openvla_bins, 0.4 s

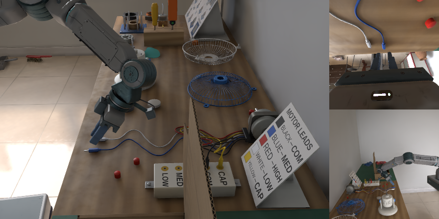R -188 74 881, -56 73 40, 10 54 -84, 20. Camera 589, -1 -84 -54

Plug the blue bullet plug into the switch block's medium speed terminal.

127 129 128 128 128 128 47
